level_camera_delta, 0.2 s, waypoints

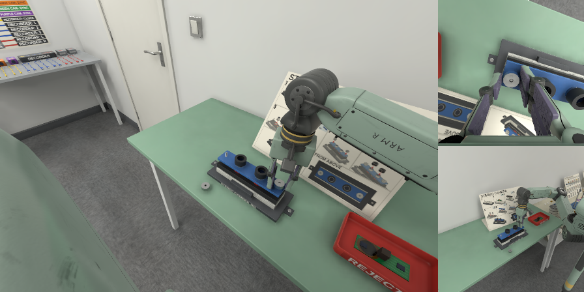R 161 380 306, 0 100 0, -91 0 42, 32. Base. Camera 476, 0 64 76, 100 0 0

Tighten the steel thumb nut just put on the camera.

R500500500500488499490 B500500500
